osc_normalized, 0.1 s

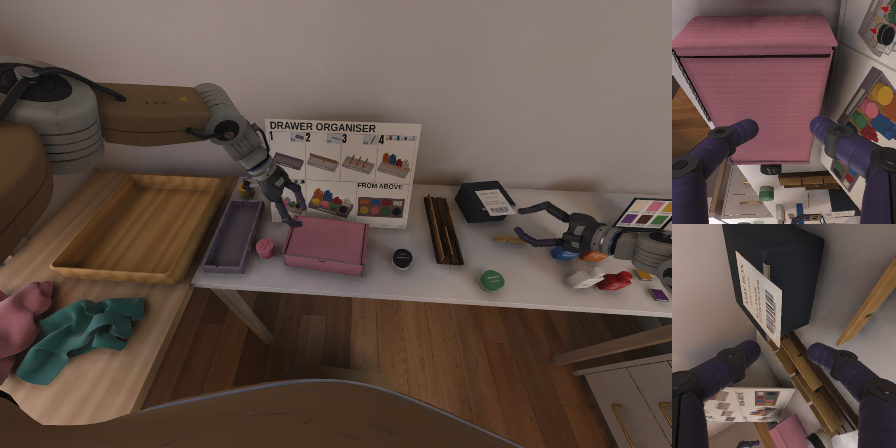R 552 -447 100, 68 53 -51, -54 -12 -83, 35, tips 0 -26 146, 0 26 147. L 495 142 124, -1 -42 -91, 100 -3 0, 39, tips 0 28 146, 0 -27 146. Base. Head 6 52. Camera 94 6 614, 61 6 -79, 10 -99 0

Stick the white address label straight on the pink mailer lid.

[0.048, 0.023, -0.027, 0.012, -0.029, 0.001, 0.54, 0.000, 0.010, 0.007, 0.000, 0.000, 0.013, 0.002, 0.000, -0.001, 0.000, 0.000, 0.000, 0.52, 0.000, -0.007, 0.000, 0.000, 0.000, 0.000, 0.000, 0.000, 0.000, 0.000, 0.000]
